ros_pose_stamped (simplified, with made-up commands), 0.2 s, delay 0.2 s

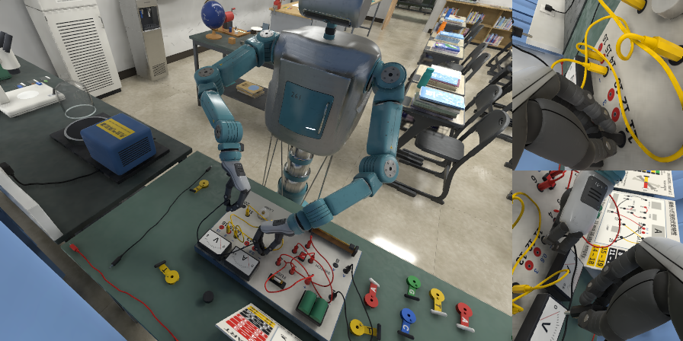R 602 -5 188, 43 -12 -89, 26 97 0, 5, tips 14 36 124, 23 54 125, 6 57 125. L 602 135 61, 42 1 -91, -25 96 -10, 4, tips 15 -38 124, 25 -56 125, 6 -57 126. Base. Camera 993 284 793, -64 -35 -68, -54 84 8
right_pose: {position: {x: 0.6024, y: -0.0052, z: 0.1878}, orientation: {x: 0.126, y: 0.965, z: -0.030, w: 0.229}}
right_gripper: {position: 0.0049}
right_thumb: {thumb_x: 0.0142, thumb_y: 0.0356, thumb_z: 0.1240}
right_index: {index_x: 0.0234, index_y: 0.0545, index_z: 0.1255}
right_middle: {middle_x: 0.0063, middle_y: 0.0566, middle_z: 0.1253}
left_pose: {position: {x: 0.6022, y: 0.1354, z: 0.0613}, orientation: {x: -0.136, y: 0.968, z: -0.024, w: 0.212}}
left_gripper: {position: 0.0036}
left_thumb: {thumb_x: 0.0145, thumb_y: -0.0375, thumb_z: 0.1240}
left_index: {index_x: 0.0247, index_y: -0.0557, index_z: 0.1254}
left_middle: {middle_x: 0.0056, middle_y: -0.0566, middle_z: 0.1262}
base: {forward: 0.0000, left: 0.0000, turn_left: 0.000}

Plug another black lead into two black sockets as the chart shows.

right_pose: {position: {x: 0.5857, y: -0.0087, z: 0.1813}, orientation: {x: 0.126, y: 0.965, z: -0.030, w: 0.229}}
right_gripper: {position: 0.0000}
right_thumb: {thumb_x: 0.0137, thumb_y: 0.0448, thumb_z: 0.1211}
right_index: {index_x: 0.0232, index_y: 0.0498, index_z: 0.1234}
right_middle: {middle_x: 0.0062, middle_y: 0.0516, middle_z: 0.1233}
left_pose: {position: {x: 0.6021, y: 0.1353, z: 0.0638}, orientation: {x: -0.136, y: 0.968, z: -0.022, w: 0.211}}
left_gripper: {position: 0.0101}
left_thumb: {thumb_x: 0.0145, thumb_y: -0.0342, thumb_z: 0.1241}
left_index: {index_x: 0.0247, index_y: -0.0599, index_z: 0.1255}
left_middle: {middle_x: 0.0056, middle_y: -0.0609, middle_z: 0.1265}
base: {forward: 0.0000, left: -0.0001, turn_left: 0.000}
